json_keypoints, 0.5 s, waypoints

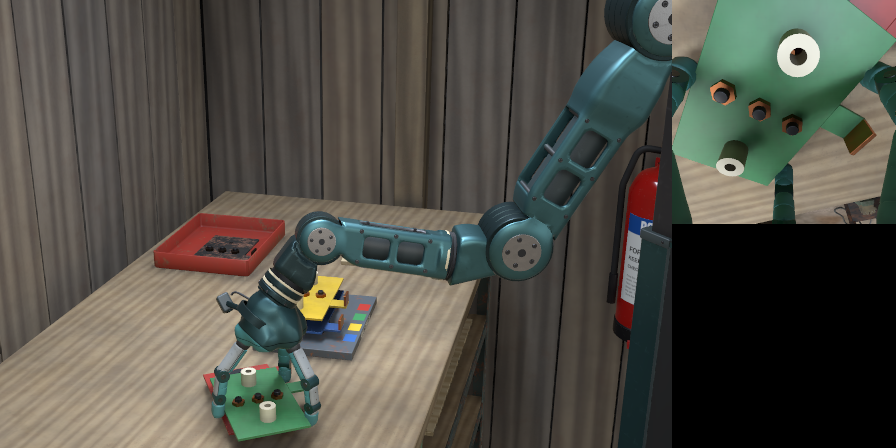R 534 -197 884, 0 -1 -100, -99 15 0, 128, tips 0 -78 153, 61 35 154, -59 34 154. Base. Camera 1003 844 1555, -45 -82 -34, -88 48 0
{"arm": {"points": [534.0, -196.3, 1003.9, 607.4, -208.3, 884.1, 461.2, -185.8, 883.6], "thumb": [0.0, -77.7, 153.1], "index": [61.1, 35.3, 154.1], "middle": [-59.3, 34.3, 154.1]}, "base": [0.0, 0.0, 0.000]}

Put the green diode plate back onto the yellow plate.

{"arm": {"points": [534.1, -196.3, 1022.8, 599.4, -207.0, 902.9, 469.2, -187.0, 902.6], "thumb": [0.0, -68.7, 154.7], "index": [56.4, 30.8, 154.6], "middle": [-54.9, 29.0, 154.6]}, "base": [-0.3, 0.0, 0.000]}
